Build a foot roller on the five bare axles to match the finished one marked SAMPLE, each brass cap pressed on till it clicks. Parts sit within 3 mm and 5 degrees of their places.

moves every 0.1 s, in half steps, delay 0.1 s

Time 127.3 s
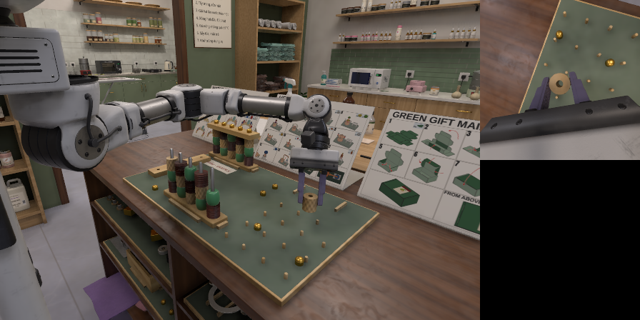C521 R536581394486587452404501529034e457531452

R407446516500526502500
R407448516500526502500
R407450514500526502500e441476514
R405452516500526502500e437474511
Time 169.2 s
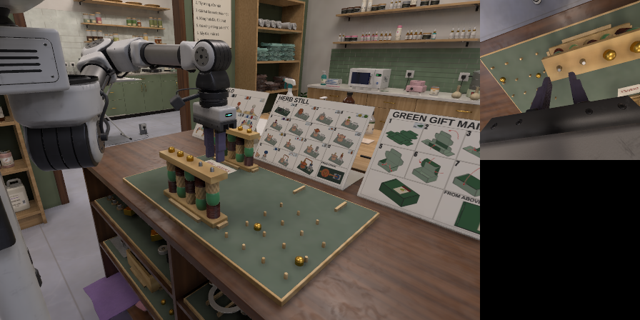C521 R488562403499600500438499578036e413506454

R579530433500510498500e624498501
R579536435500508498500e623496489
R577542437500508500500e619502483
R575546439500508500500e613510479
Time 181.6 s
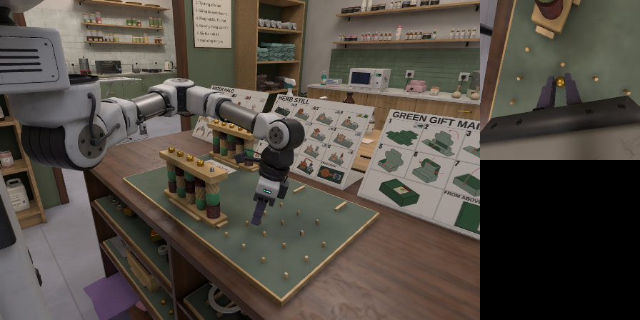C521 R508594398475597505519500598018e454527453

R470406511500492500500
R463408513500488502500
R457410514500486502500
R449414518500484502500
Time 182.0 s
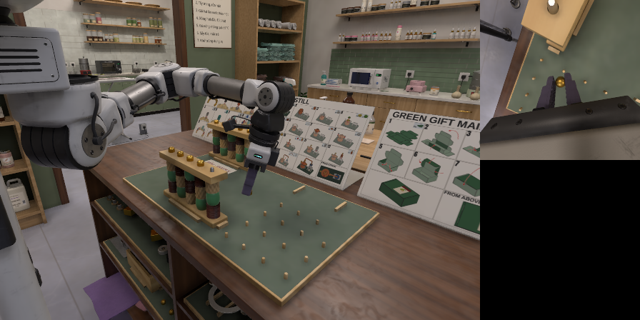C521 R500574400475597503511500599018e444517455

R441424522500482502500
R435440521498480502500
R443468520498482500500e426482501
R455492514500486500500
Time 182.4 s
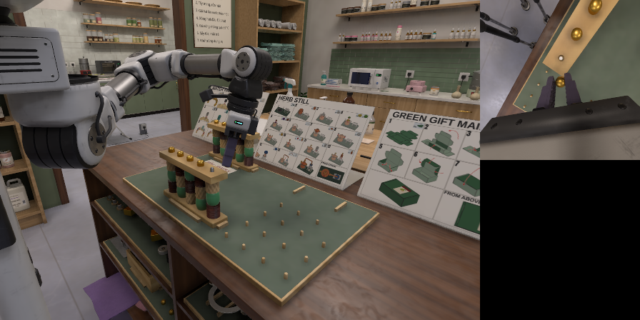C521 R488562405475597499497500600018e428511456

R476502507
R494502504500498502500
hold
R500500500
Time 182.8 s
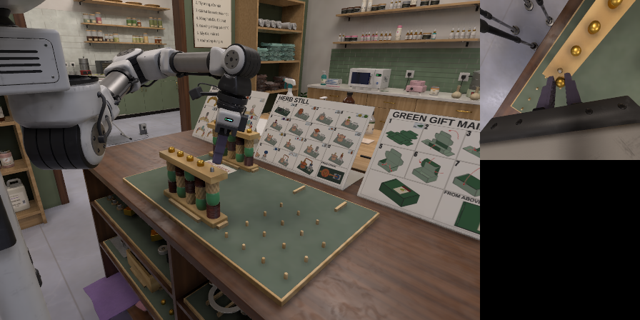C521 R485562406474596499494500600018e424511456

R498500500
R490500500
R482502499
R480504499
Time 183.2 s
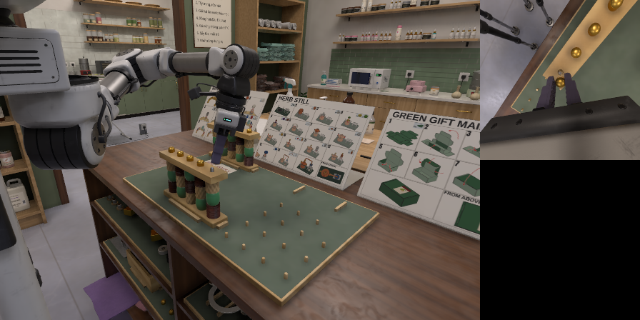C521 R483562406474597499494500600018e422511456

R486506501
R492512500
R498516500
R500518500
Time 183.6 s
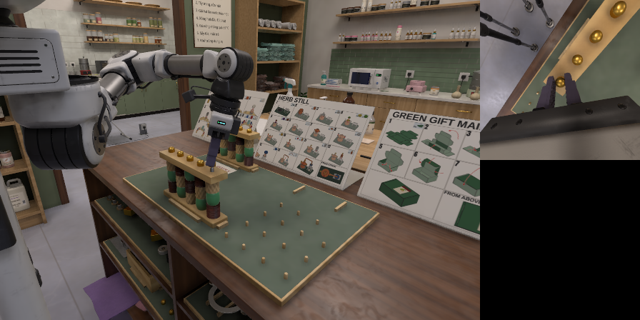C521 R481564406474597499494500600018e420513456

R500518500
R500518500
R498518500
hold
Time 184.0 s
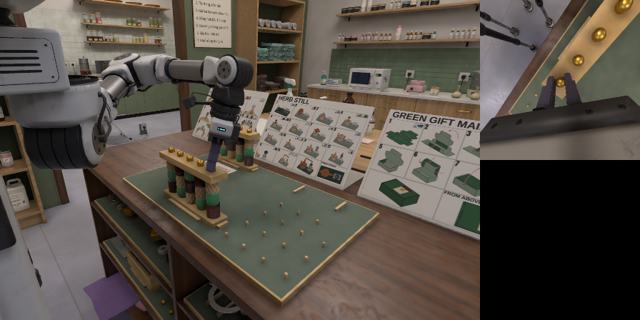C521 R481567406474597499494500600018e420514457

hold
hold
R500502500
R502496500
hold
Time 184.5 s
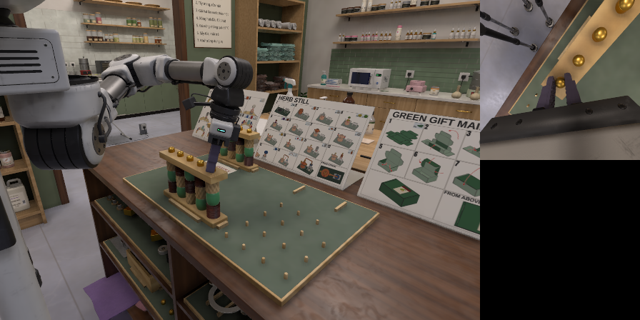C521 R481568406474596499494500600018e420514457

hold
R500496500500500500514
R500498500
hold
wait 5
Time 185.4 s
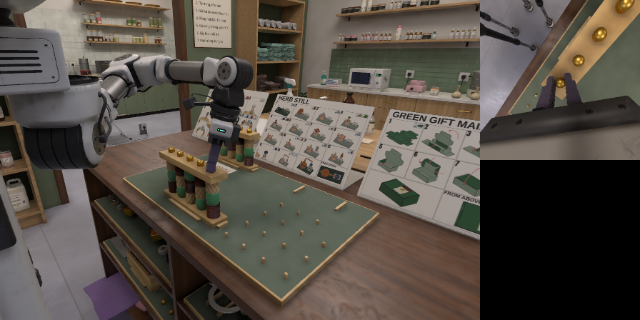C521 R481567406474596499494500600032e420514457

hold
R500502500
hold
hold
hold
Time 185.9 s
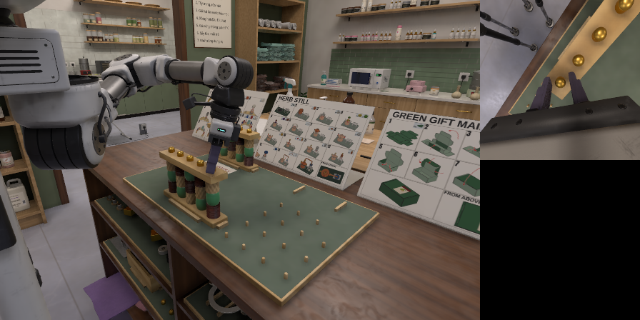C521 R481568406474596499494500600032e420514457

R504478500
R508454500500500500538
R514428501e506462490
R516414501e509454486
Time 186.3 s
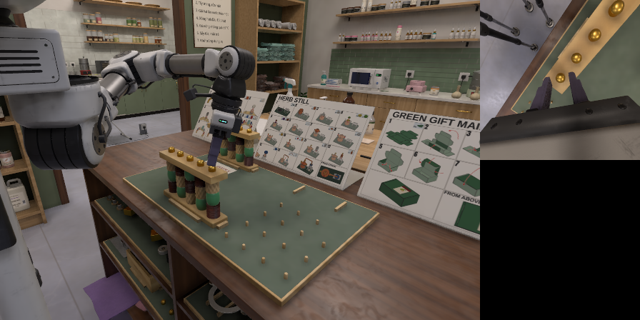C521 R482558406474597499494500600041e421510455

R514424501500500500500e509460486
R510448500
R504474500
hold
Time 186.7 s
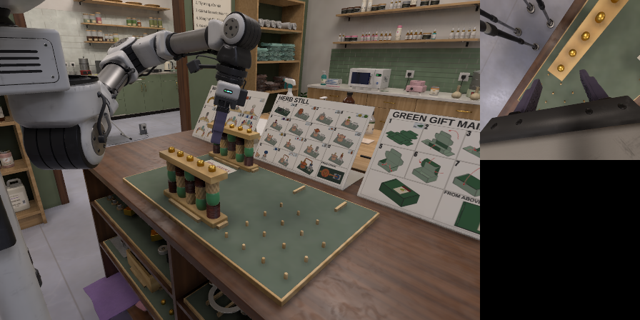C521 R485546406474597499494500600070e423504453

R500500500
R500500500
hold
hold
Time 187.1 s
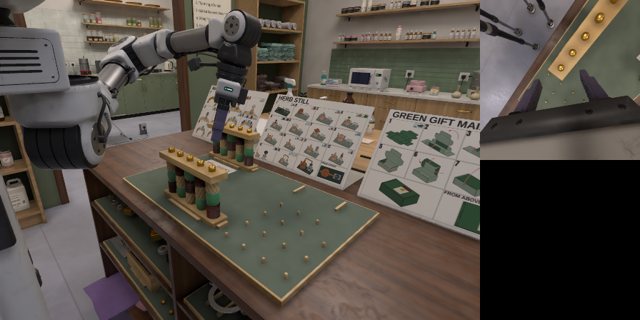C521 R485546406474597499494500600070e423504453

hold
hold
hold
hold
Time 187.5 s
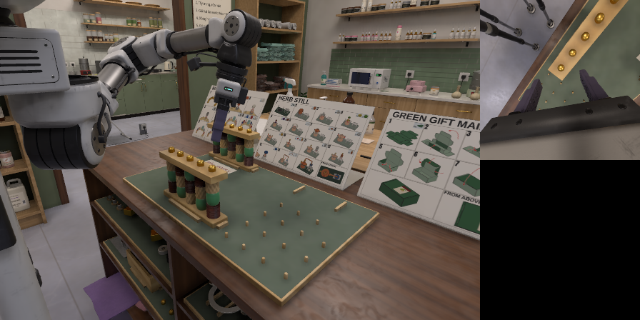C521 R485546406474597499494500600070e423504453

done
